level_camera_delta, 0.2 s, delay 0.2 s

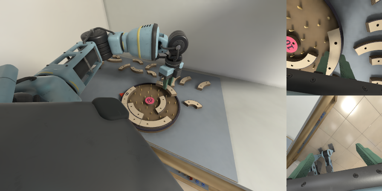R 376 227 -202, 0 100 0, 47 0 -88, 110. L 127 335 387, 0 100 0, 78 0 63, 28. Base. Head 52 47. Camera 408, 0 73 68, 100 0 0

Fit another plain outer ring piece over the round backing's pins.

R500500500 L502500498500500499497 B500500500
